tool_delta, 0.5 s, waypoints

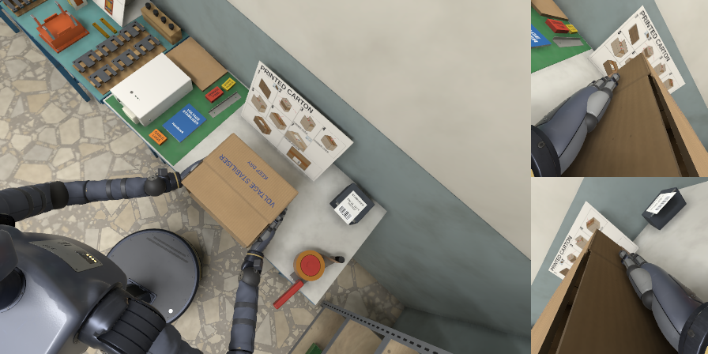R 100 1010 163, -36 8 93, 92 15 35, 30, tips 56 104 74, 27 145 95, 4 154 101, -18 146 97, -40 125 83. L -39 1009 291, 96 8 -28, -27 -15 -95, 31, tips 56 -104 73, 27 -145 95, 4 -155 100, -17 -146 96, -40 -124 84. Base. Camera 1969, 12 95 28, 99 -13 0

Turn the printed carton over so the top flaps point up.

R529493506503492517499t499500501i499498502m503500497r500499501l500500499 L529506505498492483497t499500502i500503503m500505506r500503504l500500500 B500500500
